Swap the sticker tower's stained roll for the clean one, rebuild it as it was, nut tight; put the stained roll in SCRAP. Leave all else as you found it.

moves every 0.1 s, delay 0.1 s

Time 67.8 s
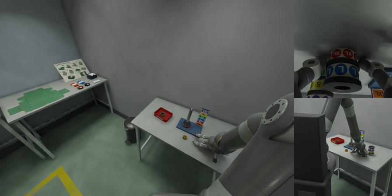C535 R621680350528587540418500557056t500459676i530619662m500538678r470622659e573536278

Rt500505500m500496500
Rt500505500m500496500
Rt500505500m500501500
Rt500505499i500504496m500494499r500501499
Rt500509498i500501499m500485497r500498502
Rt500513496i500497503m500478494r500494505
R499497500i500494504r500492507
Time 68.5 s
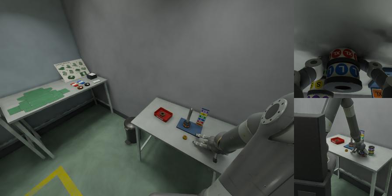C535 R621680350528587540418501557048t500462676i530618663m500534678r470620661e573536278

R499491500t500515496i500494505m500479494r500491506
R500484501i500493505r500493505
R499478503t500514497i500492505r500493505
R498473505i500494504r500492505
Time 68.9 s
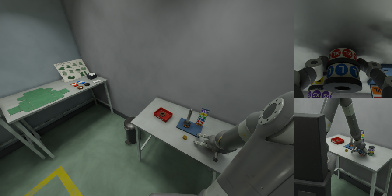C535 R620675350528587540418500557047t500463675i530610669m500533677r470611668e566533277

R495470508500499500500i500496503r500495503
R492467512500497499500i500496502r500499500
R490463516500496500500i500498501r500498501
R488460520500495500500i500501499r500496502
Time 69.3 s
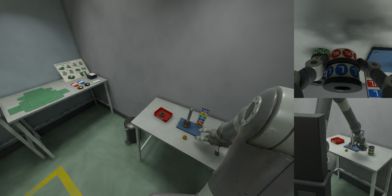C535 R617661355527587541416500554047t500463675i530603673m500533677r470605672e553530272

R487458521499495500500i500498501
R487458522499495500500
R487458522500495500500r500497501
R486459523500495500500
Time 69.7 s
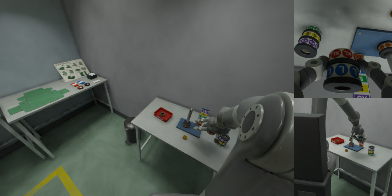C535 R612645363524588542412501548047t500463675i530602673m500533677r470601674e549529267

R484461526500495500500i500498501r500497501
R482465529500494500500r500496502
R480472533501494500500
R478480537501495500500
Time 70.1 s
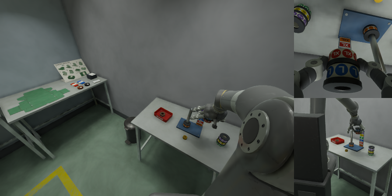C535 R604625376520588544408501540047t500463675i530600674m500533677r470596676e547528265

R476489539500496500500
R476495538500496500500
R479498532501496500500
R484499525501497500500
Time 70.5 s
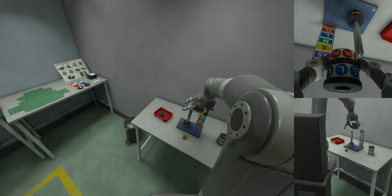C535 R593621393517588545406501534047t500463675i530600674m500533677r470595677e548530275

R488500518501497500500
R493500511
R497499505
hold
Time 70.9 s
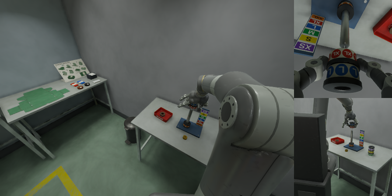C535 R589621400516587546405501531047t500463675i530600674m500533677r470595677e549531279

hold
R500501499
R501505500
R501510501
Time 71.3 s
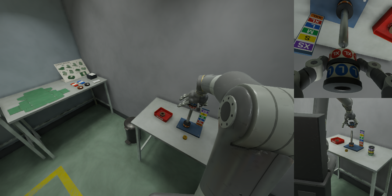C535 R589622400516587546405501531047t500463675i530600674m500533677r470595677e549531279

R501513500
R500514500
R500514500
R500514500
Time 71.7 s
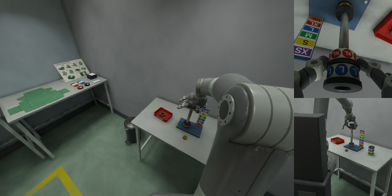C535 R589628401516587546405500531047t500463675i530600674m500533677r470595677e549532281

R500515499
R500516499
R500517500
R500518500
